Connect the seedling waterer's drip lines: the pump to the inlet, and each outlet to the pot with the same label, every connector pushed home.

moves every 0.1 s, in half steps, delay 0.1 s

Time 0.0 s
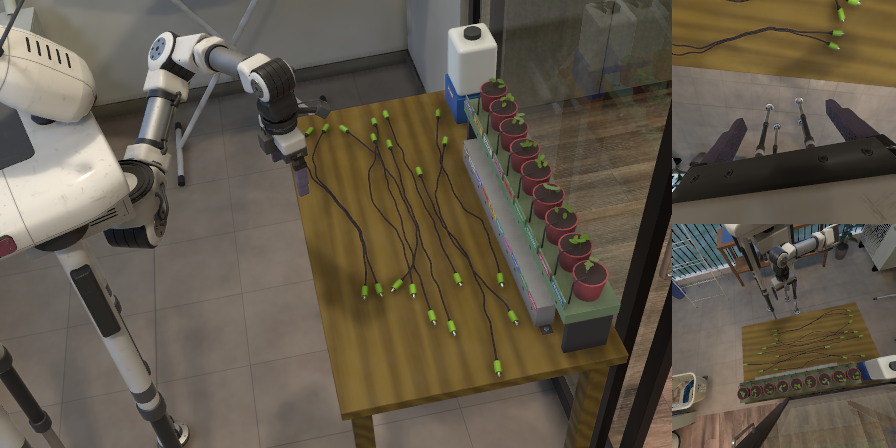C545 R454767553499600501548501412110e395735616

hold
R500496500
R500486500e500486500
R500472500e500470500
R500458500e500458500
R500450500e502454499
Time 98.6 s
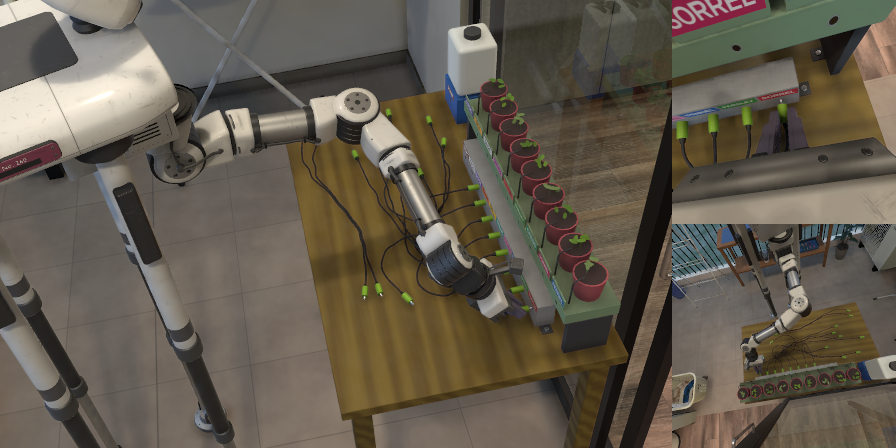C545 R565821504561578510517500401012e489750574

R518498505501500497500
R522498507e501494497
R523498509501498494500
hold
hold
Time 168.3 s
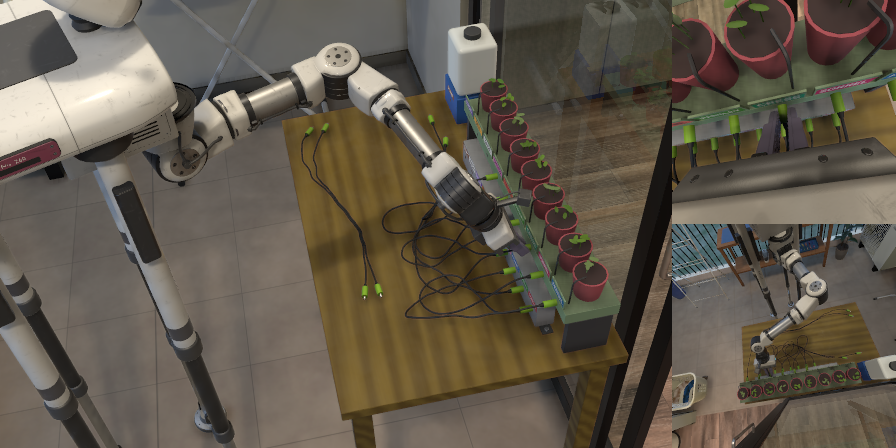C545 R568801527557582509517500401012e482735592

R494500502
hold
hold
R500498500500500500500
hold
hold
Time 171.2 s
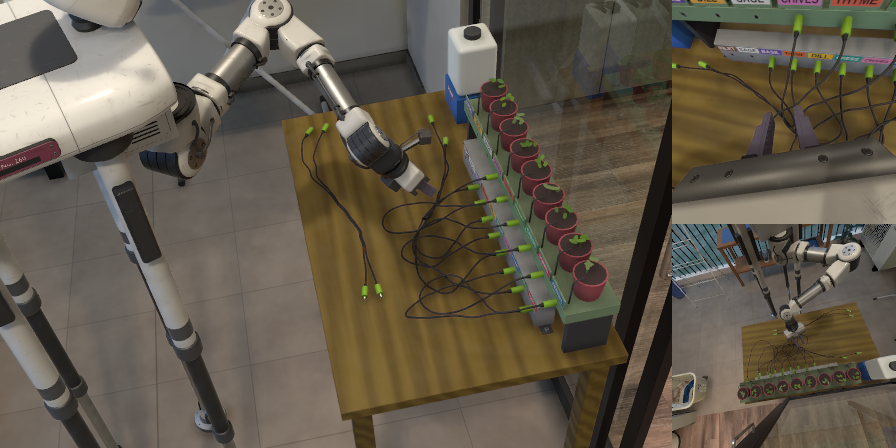C545 R523800575549582530553500415028e446726628

R437510597501480502500e407494537
R436510595500480500500e404492529
R436510595500478500500e404494525
R437508597500480500500e401492517
R437510597500480500500e402490512
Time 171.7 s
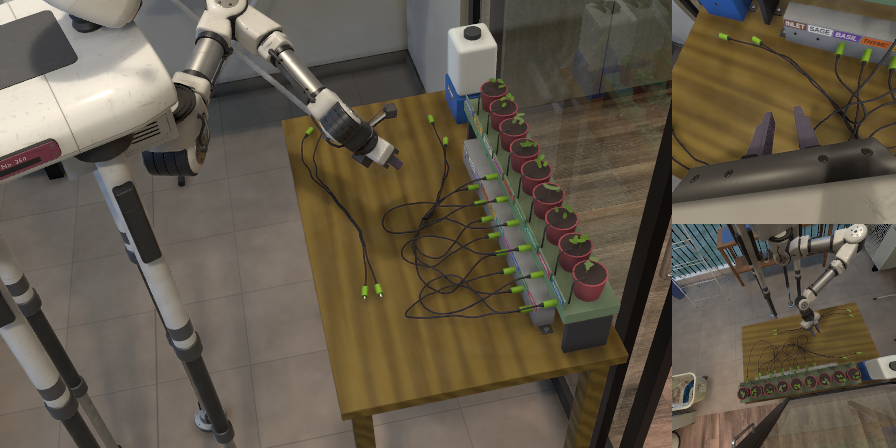C545 R505803601543582539568500426028e420724638

R435510598501480502500e403492506
R435508598501480502500e405492501
R437510597500480500500e410494494
R436510595500478500500e415494491
R436512595500480500500e420496488
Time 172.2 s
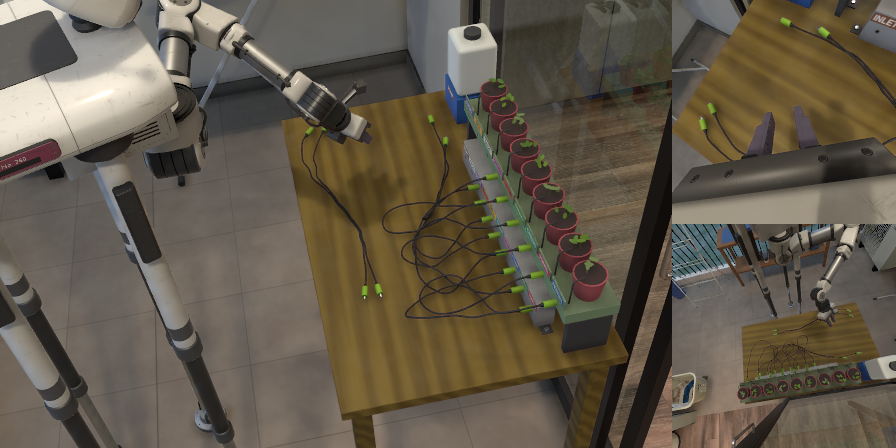C545 R488805627535582546580500440028e395722639

R437518597500480500500e429500487
R437526594500480500500e439508487
R443538588500480500500e456518491
R450548576500482500500
R460550560500484500500
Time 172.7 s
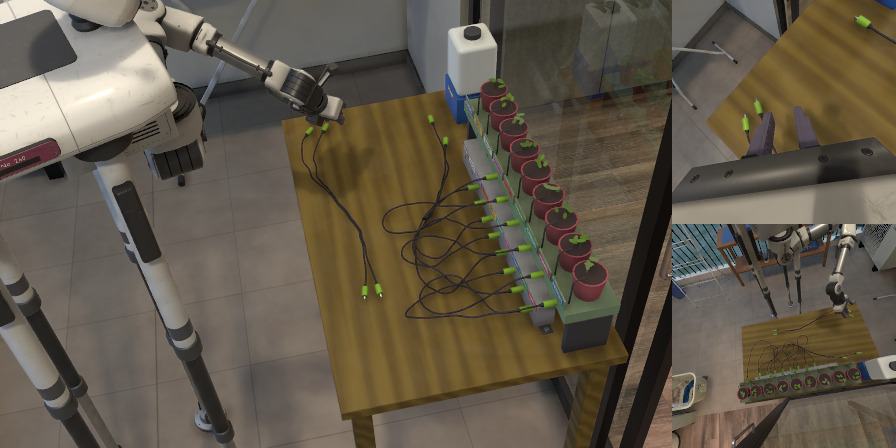C545 R471811651526582551590500456028e377723636

R473542539501488502500
R485528522
R494514509500496500500
hold
R502498499500500500500
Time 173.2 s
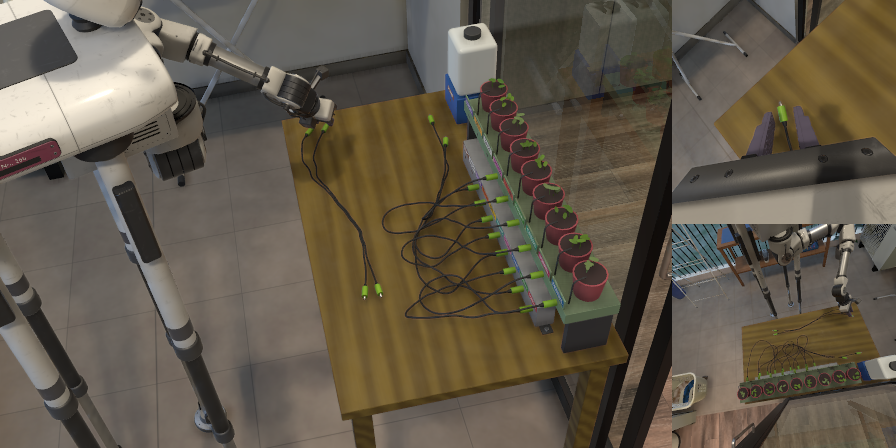C545 R464820661521582553593500464028e373730636

hold
hold
R498506501
R498512504500498500500
R497520507e507512503
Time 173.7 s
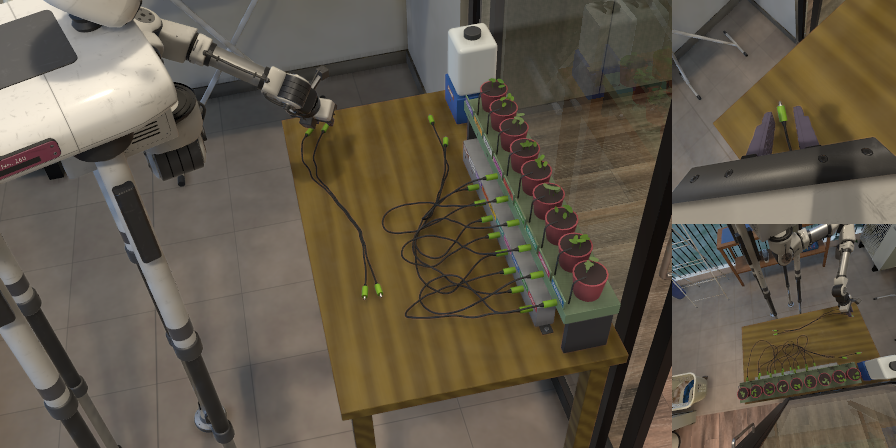C545 R465821661521582553593500464028e373730636

R496526508500498500500e507516503
R496526505e504518502
R498518501e501514502
R500512500e498510501
R500510500e498508501
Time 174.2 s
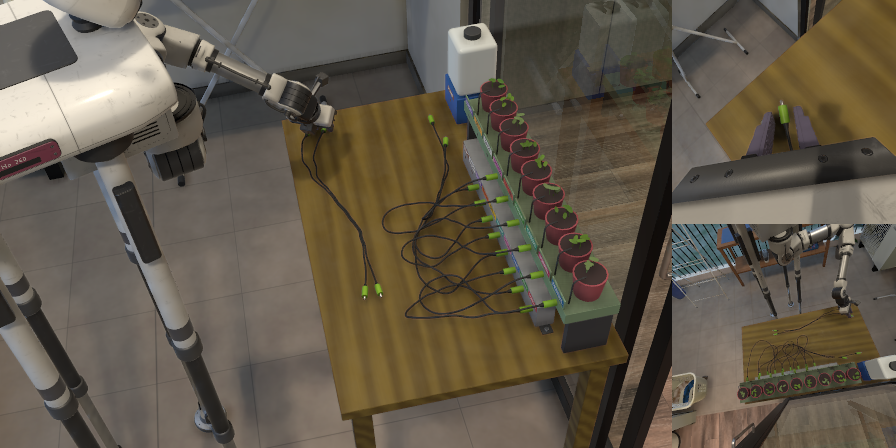C545 R464826663520582554594500465028e374734637

R500508500e506506501
hold
hold
R500500500500500500472
hold
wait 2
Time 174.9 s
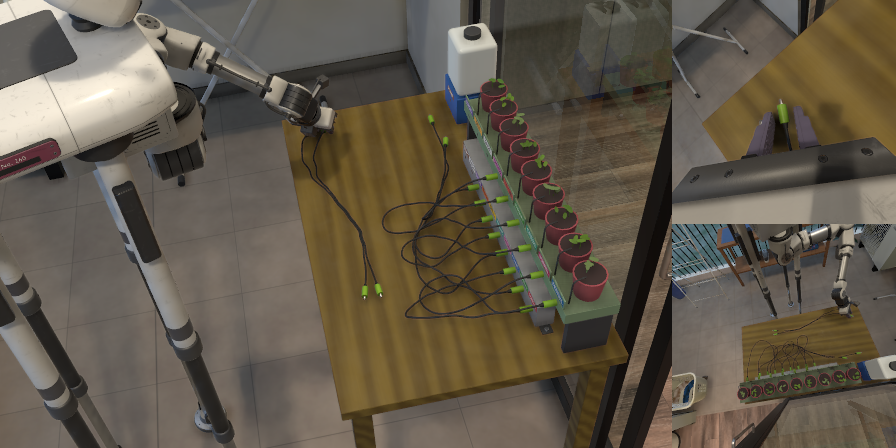C545 R464828663520582554594500465028e374735637

hold
hold
hold
hold
R508484502500502500500
R517466503500506500500
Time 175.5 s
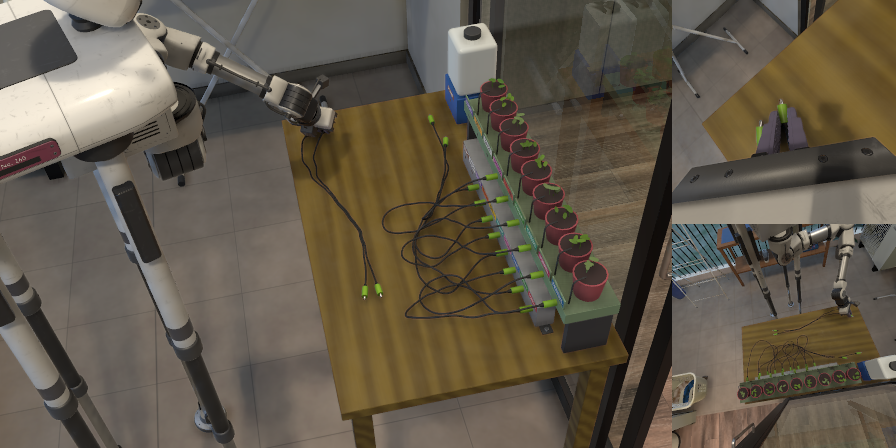C545 R464827663520582554594500465012e374735637

R530440506500514500500e509450496
R543418507500522500500e512432492
R551406505500526500500e514424488
R558404500500528500500e514434488
R571414487500528500500e515470497
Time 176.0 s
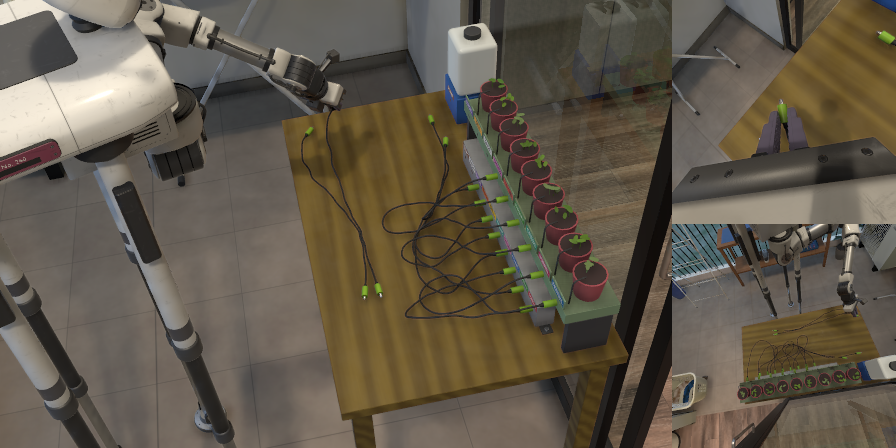C545 R474808664528582550587500450012e377722635

R579426472500528500500e524488503
R585452451500528500500e542492509
R587472436502530499500e557492510
R586492424502530499500e565502512
R583506419500528500500e568512513
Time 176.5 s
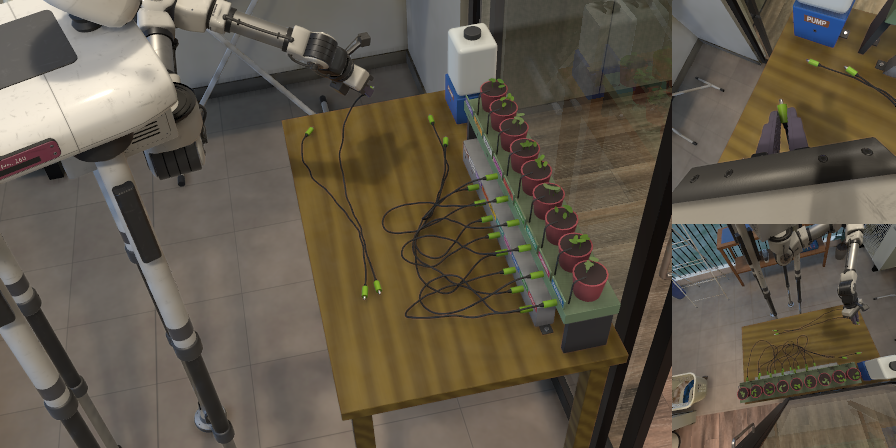C545 R496794652540582541571501429012e386716636

R582514417499528498500e570518512
R581514416499530498500e572518508
R581516416500530500500e577518504
R579518417500528500500e582522501
R579526419500528500500e583526498
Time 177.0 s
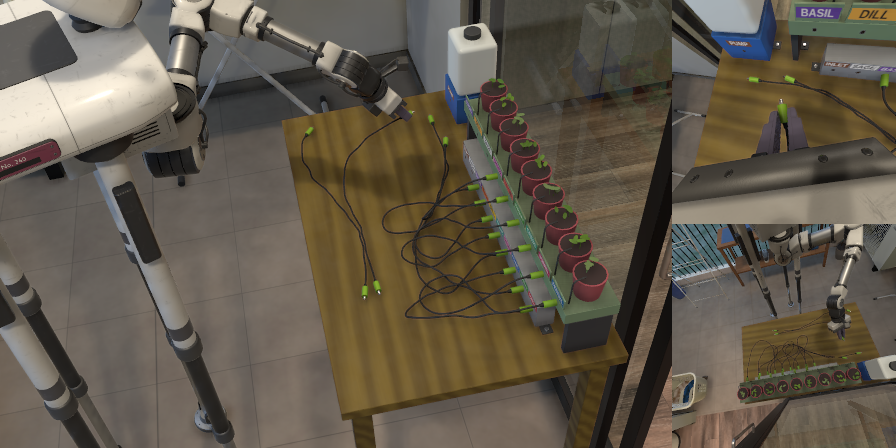C545 R518797630550582529549500413012e405720639

R575538422500530500500e579532496
R573552426500530500500e575540494
R568560432499530498500e573550490
R553570446499526498500e555552493
R537572461500522500500
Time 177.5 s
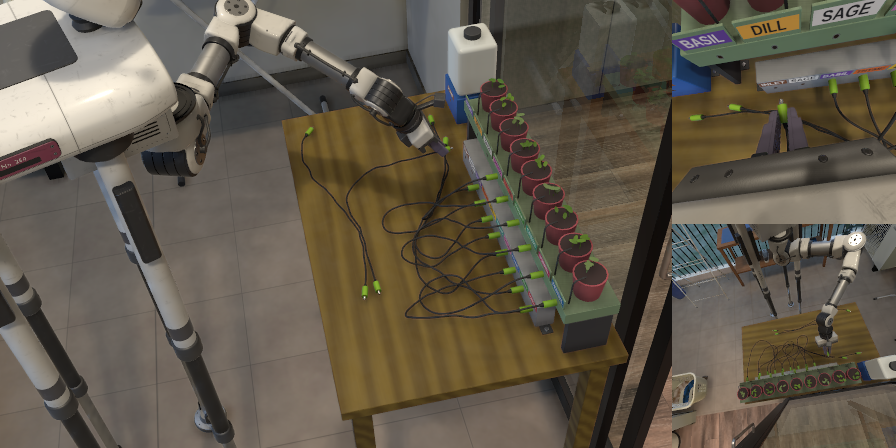C545 R538810610556582514524500403012e426729637

R521562477500512500500
R511542488500504500500
R506520494
hold
hold
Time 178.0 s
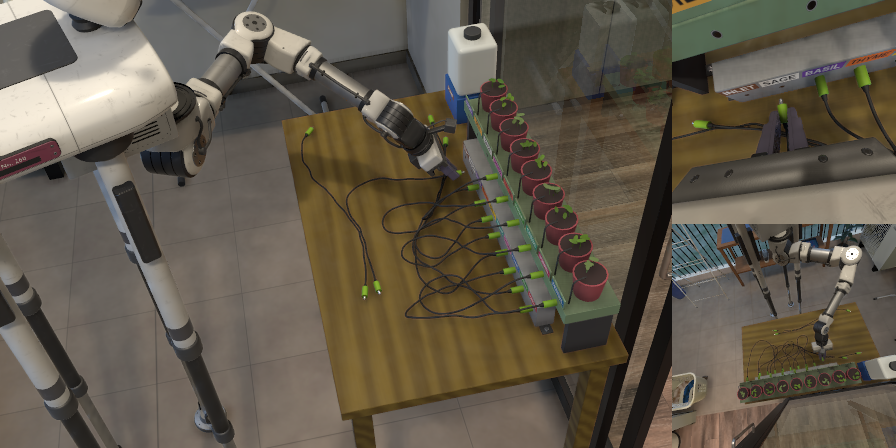C545 R542822606557582510517500401012e434739636

R498500501
hold
hold
hold
hold
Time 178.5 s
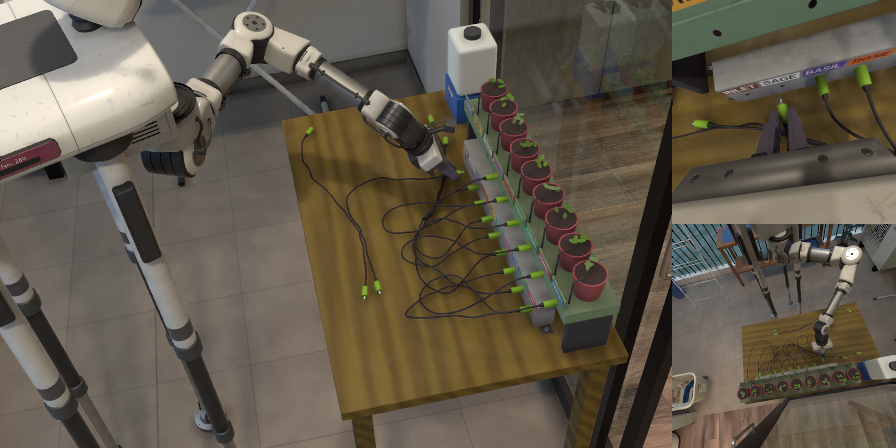C545 R542822606556582510517500401012e434740636

hold
hold
hold
hold
hold
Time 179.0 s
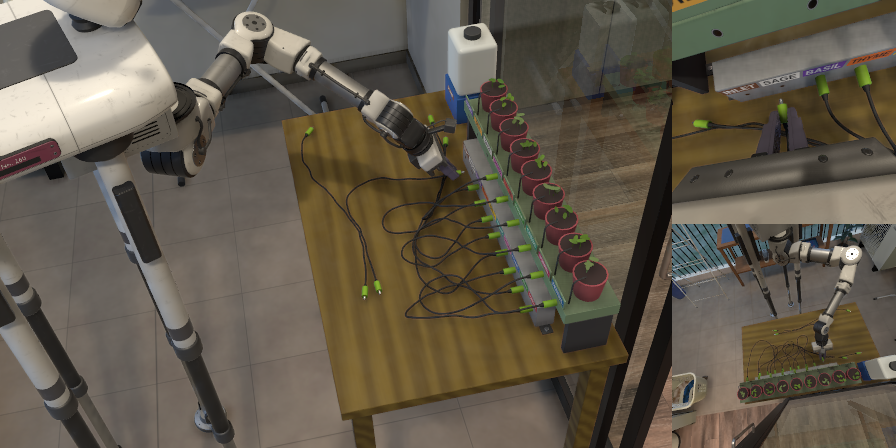C545 R542822606556582510517500401012e434740636

hold
R511500498
R523498495
R523498495
R516500499
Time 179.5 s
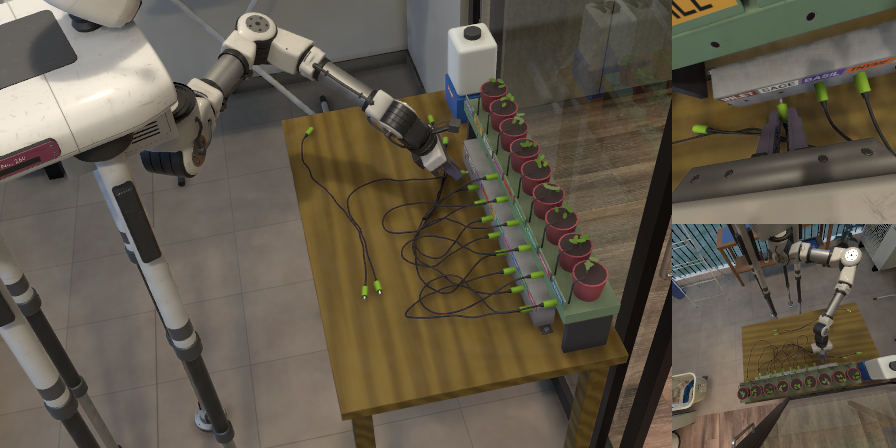C545 R545821605556582510517500401012e435740635

R511500502
R511500502e511494495
R513500501
R517498503499500498500
R518500505
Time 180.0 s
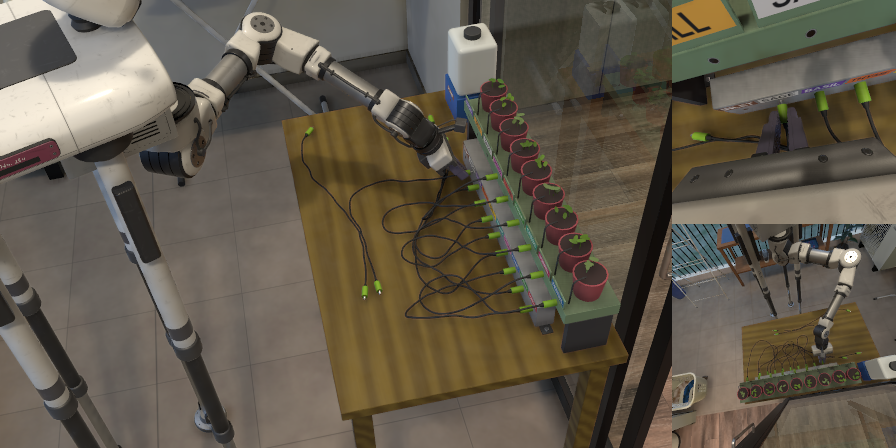C545 R547821606556582510517500401012e438739634

R519498504501500494500
hold
hold
R507500503501500497500
R504500502
R498500501500500500500
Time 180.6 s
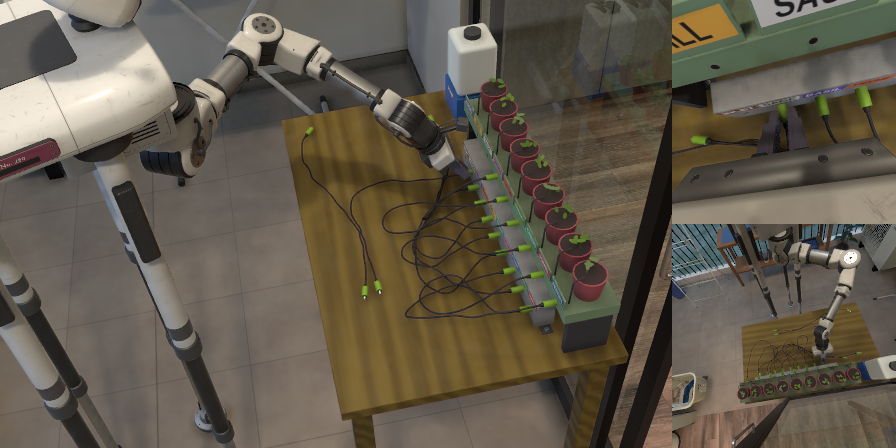C545 R549821606557582510517500401012e439740633

R496500501
hold
hold
R500500500
hold
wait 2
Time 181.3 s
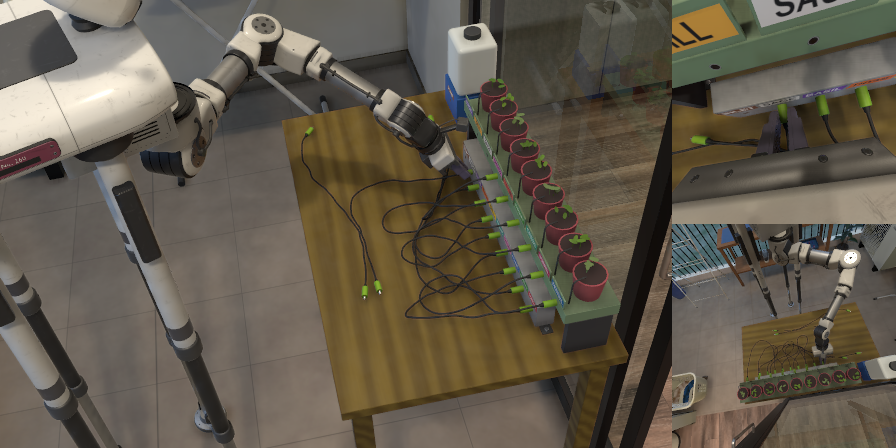C545 R549821606557582510517500401012e439740634

R498500501500500500517
hold
hold
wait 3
R497494499
R489480498
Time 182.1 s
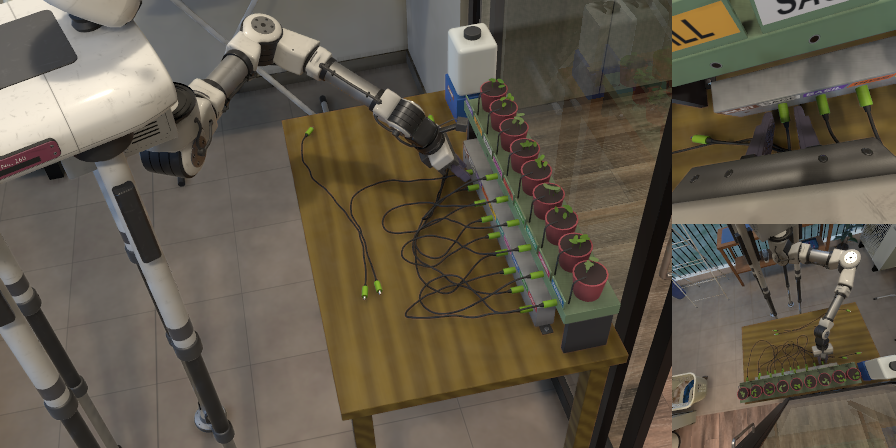C545 R548821606557582510517500401029e439740634

R480460494500504500500
R469436489500514500500e463446510
R461428480500524500500e458434509
R453442469500532500500
R448466458500536500500
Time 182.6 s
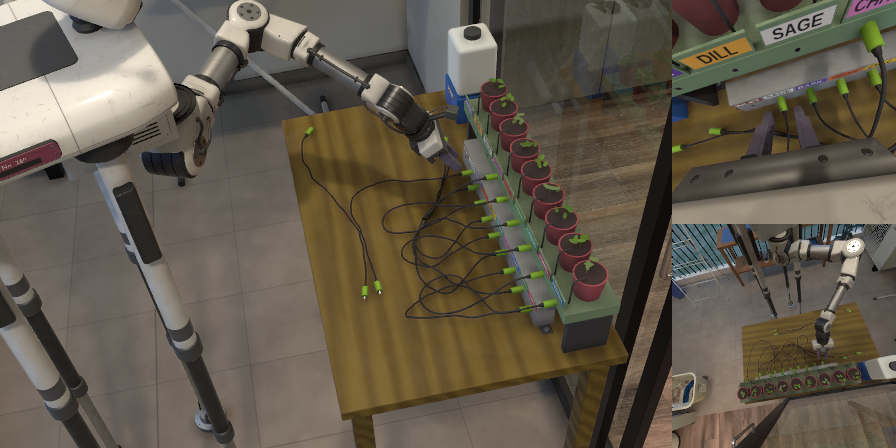C545 R542810604557582505508500400029e431730636

R446490447500538500500
R449502438500538500500e472482504
R450508432498538501500
R453508428498538501500
R454504427500538500500
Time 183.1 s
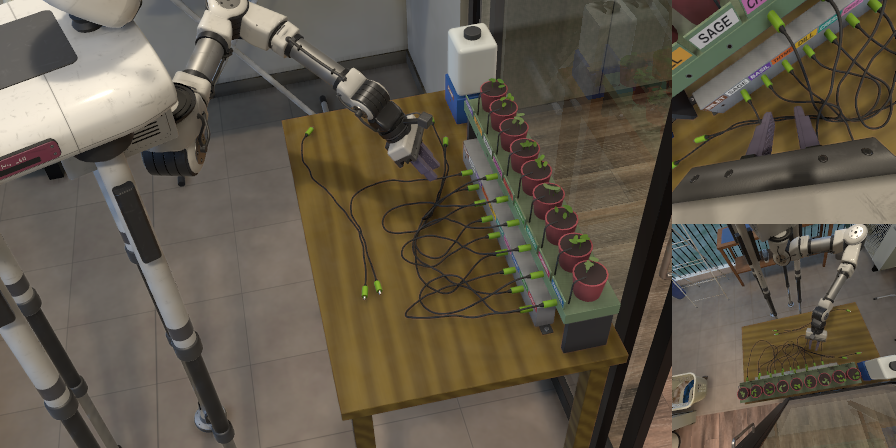C545 R528806589556582485474500403029e423724637

R456502426500540500500e501488497
R456502426500540500500e505488497
R458502425498538501500
R456500426498538501500
R456500426500538500500
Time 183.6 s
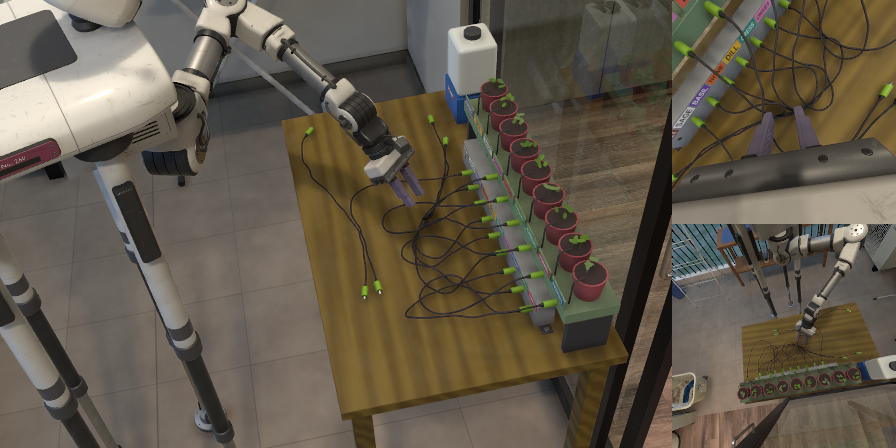C545 R517807569547582467442500418029e422722637

R456502426500538500500e520506494
R458506425500538500500e524510496
R457510428500540500500e528518496
R458516429500540500500e534526494
R458526429498538501500e539532494
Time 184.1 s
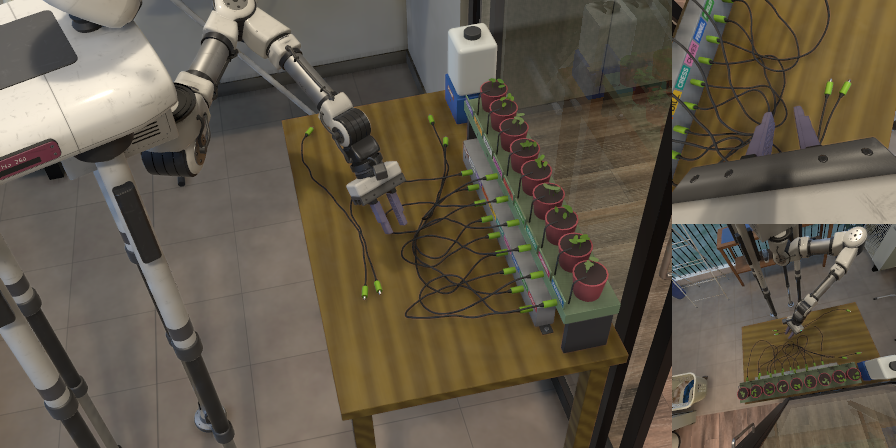C545 R505808550533582453418500443029e428725636

R462534434498536501500e541540492
R466540445500534500500e541540490
R475540459500528500500e537538487
R484530472500520500500e526524492
R490520485500512500500
